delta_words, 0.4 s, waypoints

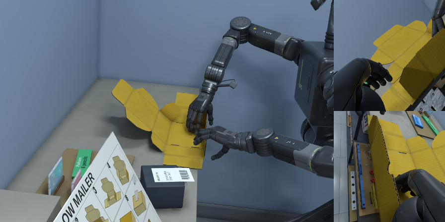R 203 659 1522, 13 99 -4, -64 5 -76, 94, tips 14 -8 124, 21 102 125, 4 100 126, -13 103 122, -27 98 106. L 191 629 1266, -49 81 32, 68 58 -44, 59, tips 15 -10 124, 21 -84 125, 4 -84 125, -12 -84 122, -28 -86 109. Base. Camera 1502, 3 37 93, 100 -8 0

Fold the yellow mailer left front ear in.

R right 2 down 9 away 2 tipaway 1 ccw 1 tipright 2 open 2t499500500i500500500m501512499r500500500l500503499 L right 3 down 1 ccw 1 tipleft 1 close 1t500500500i500500500m500500500r500500500l500500500 B500500500
